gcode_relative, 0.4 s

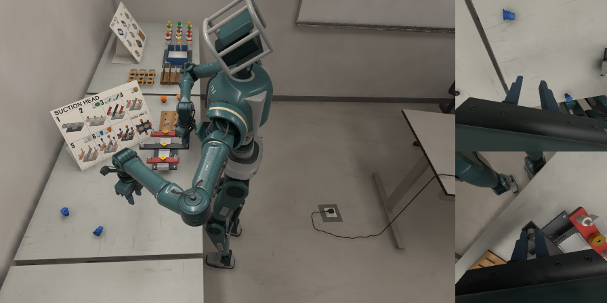R 259 -2 948, 0 0 -100, 24 97 0, 15. L 321 412 1040, 0 0 -100, -16 -99 0, 34. Base. Camera -84 974 1970, 9 -69 -72, -97 -21 7

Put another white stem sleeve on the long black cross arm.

T1 G91 G1 X0.0 Y0.0 Z0.0 A0.0 B0.0 C0.0 S26.0
